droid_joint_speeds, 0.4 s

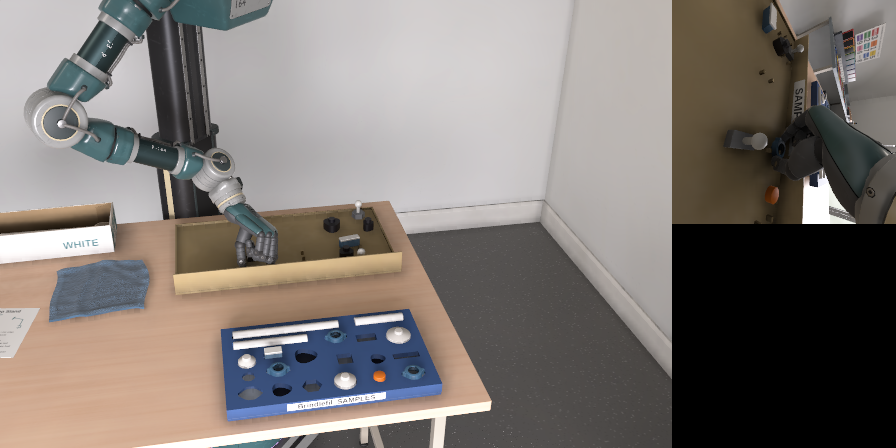R joints -23 44 -49 112 -44 -58 56, 243 -199 760, 15 -43 -89, 94 33 0, 14, tips 15 26 124, 15 66 125, 6 44 74, -10 41 66, -22 39 59. Torso joints 840. Base. Camera 1059 -1209 1600, -46 74 -49, 85 52 0

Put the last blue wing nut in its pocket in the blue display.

[-0.07, 0.18, 0.05, 0.43, 0.15, -0.22, -0.17, 1.00, 0.000, 0.001, 0.000, -0.001, 0.003, 0.001, 0.000, 0.000, -0.009, 0.000, 0.000, -0.007, 0.000, 0.000, -0.006, 0.002, 0.000, 0.000, 0.000]
